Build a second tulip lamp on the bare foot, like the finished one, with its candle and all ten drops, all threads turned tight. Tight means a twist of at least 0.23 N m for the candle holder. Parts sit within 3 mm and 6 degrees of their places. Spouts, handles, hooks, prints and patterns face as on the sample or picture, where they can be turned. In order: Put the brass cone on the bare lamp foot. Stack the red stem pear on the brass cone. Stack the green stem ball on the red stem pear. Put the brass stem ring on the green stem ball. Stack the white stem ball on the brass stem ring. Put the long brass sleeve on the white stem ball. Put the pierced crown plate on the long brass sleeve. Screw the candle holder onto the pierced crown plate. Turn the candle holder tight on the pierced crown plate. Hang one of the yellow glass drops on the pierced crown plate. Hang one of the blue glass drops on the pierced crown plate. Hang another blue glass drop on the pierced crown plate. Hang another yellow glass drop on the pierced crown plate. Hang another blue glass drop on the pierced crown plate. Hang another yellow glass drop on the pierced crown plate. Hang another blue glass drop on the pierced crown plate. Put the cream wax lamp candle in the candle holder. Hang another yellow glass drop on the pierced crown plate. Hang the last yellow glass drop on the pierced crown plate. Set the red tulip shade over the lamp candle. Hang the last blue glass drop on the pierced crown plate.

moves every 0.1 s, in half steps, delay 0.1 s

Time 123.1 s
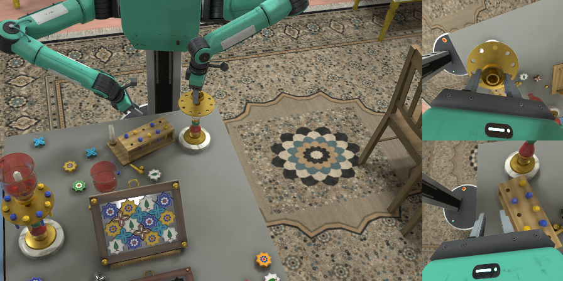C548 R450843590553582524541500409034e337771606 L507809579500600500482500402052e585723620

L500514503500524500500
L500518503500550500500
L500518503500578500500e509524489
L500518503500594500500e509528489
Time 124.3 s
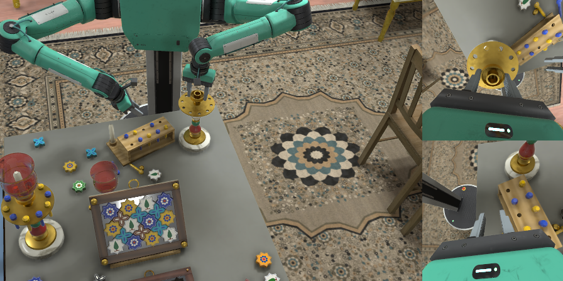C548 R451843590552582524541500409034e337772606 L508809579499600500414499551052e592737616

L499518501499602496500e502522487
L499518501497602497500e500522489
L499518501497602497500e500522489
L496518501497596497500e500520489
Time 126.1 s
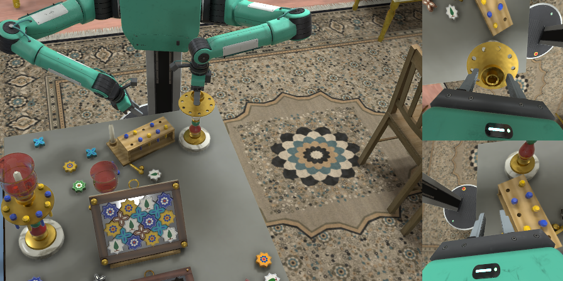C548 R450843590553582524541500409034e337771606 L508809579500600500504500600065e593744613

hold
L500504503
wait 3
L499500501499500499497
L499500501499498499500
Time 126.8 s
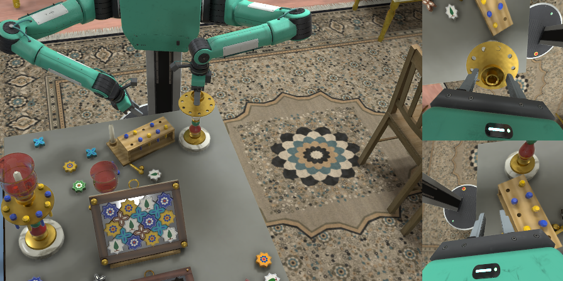C548 R450843590552582524541500409034e337771606 L508809579500600500504500600062e593744613

L499502501500498500500
L500502503500498500500
L500502503
hold
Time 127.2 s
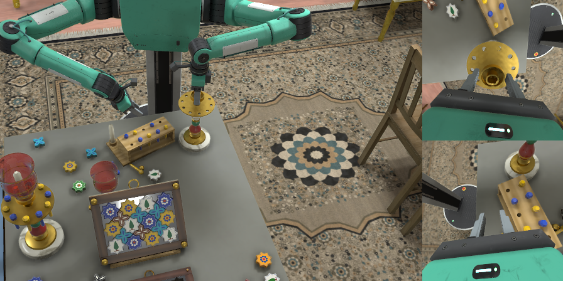C548 R450843590552582524541500409034e337771606 L508809579500600500502500600062e593744613

L499502501500500500493
hold
hold
L500500503500500500493
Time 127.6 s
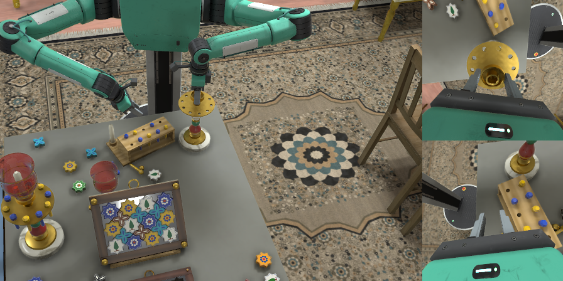C548 R450843590553582524541500409034e337771606 L508809579500600500502500600053e593744613

hold
L499500504500500500493
hold
L499500504500500500493
L499502504500502500500
L499510504500516500500
L500516503500536500500
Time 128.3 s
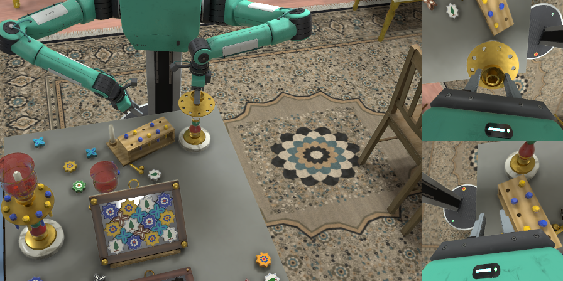C548 R450843590553582524541500409034e337771606 L508809579500600500506500600052e593744613

L500518503500562500500e500514494
L500518503500582500500e500516494
L500518503501584499500e501518493
L500518503501570499500e499514493
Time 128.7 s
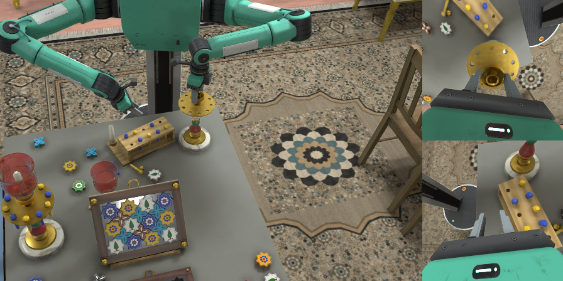C548 R450843590553582524541500409034e337772606 L508809579500600500548501588052e594747613

L500518503501544499500e500512494
hold
hold
hold
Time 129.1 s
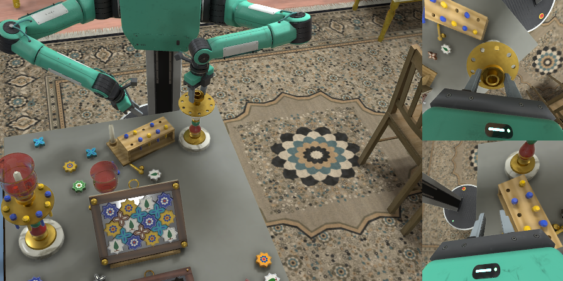C548 R450843590553582524541500409034e337772606 L508809579499600500568501574052e594748612

L500510503
L499502504501504499513
hold
L500500503
hold
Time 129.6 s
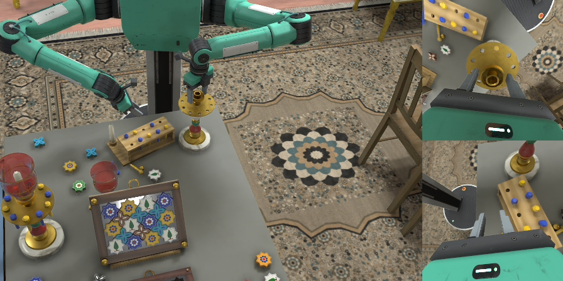C548 R450843590552582524541500409034e337772606 L507809579500600500569500573065e594748612

hold
hold
R517502495497502506500 L499492501
R538504485496506510500 L499482501
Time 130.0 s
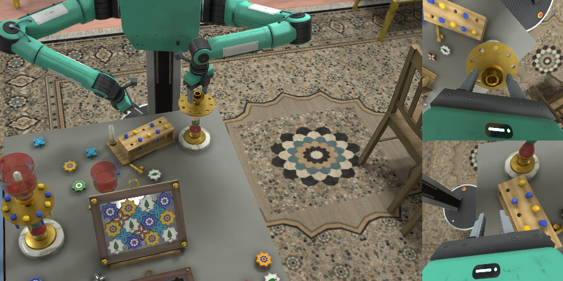C548 R451843590552582524541500409034e339771604 L508809579500600500569500572065e594747612

R561504474493512515500 L500470503
R575506465491514520500e600448439 L503462503
R582504464493514521500 L515456510499494501500
R581502465493516521500 L534456520499488501500
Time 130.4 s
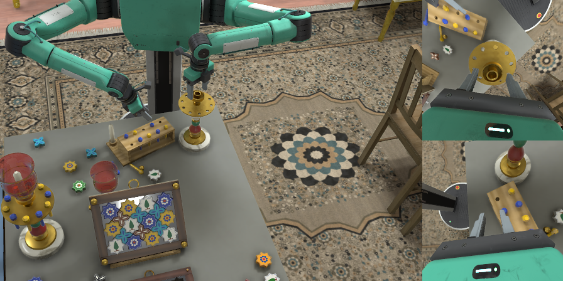C548 R467844582541590514532500405034e359762592 L509800580500600500568500574065e595745615

R564502474494514517500 L560472533500480500500e548492554
R545502481496508513500 L580490545500472500500
R521502490497504506500 L591500550500470500500
L593502549501470499500
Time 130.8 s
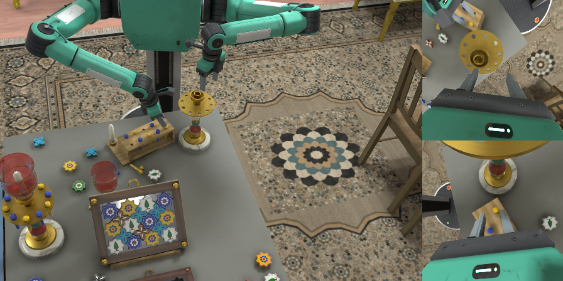C548 R477844578533594509526501403034e374757587 L523796587499600500555501583065e609747630

L590502549501470499500
L590502549501468499500e556536594
L591502548500468500500e550542597
R500500503 L587502546499470499500e540546590
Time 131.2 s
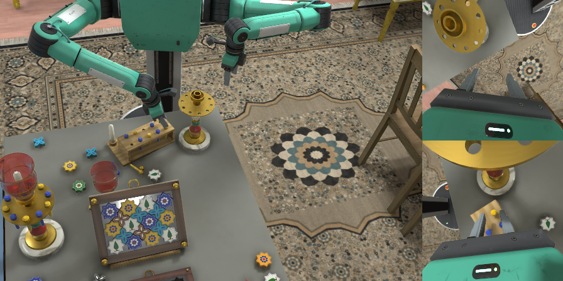C548 R477844577533594509525500403034e374757587 L543797597499600500535500594065e621756650

L572502539500476497500
L551502529501482499500
L525500514
R497502500 L507500504
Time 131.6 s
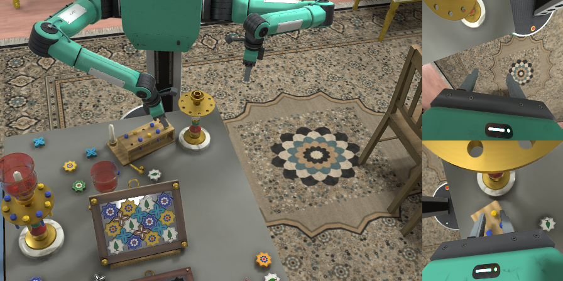C548 R478844578533594509525500403034e374757587 L557797604499600500519500598065e626764663

L499500501
hold
hold
hold
hold
